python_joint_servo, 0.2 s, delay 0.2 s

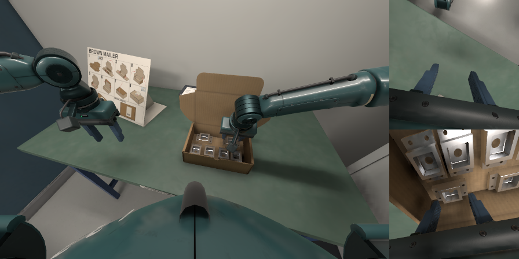R joints 108 37 -120 119 70 -68 99, 453 -150 52, 37 -7 -93, 20 98 0, 54. L joints 122 64 -116 122 103 -85 55, 376 266 140, 0 0 -100, 0 100 0, 58. Torso joints 338. Base. Head 0 46. Camera 110 0 447, 70 0 -72, 0 -100 0
right.servo_j([1.879, 0.643, -2.089, 2.082, 1.218, -1.193, 1.722])
right.gripper.move(0.054)
left.servo_j([2.132, 1.110, -2.029, 2.124, 1.802, -1.490, 0.952])
left.gripper.move(0.058)
torso.move(0.338)
base.move(0.000, 0.000, 0.000)
head.move(0.001, 0.798)

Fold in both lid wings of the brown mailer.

right.servo_j([2.019, 0.708, -2.010, 2.157, 1.461, -1.273, 1.603])
right.gripper.move(0.058)
left.servo_j([2.133, 1.109, -2.028, 2.124, 1.804, -1.491, 0.952])
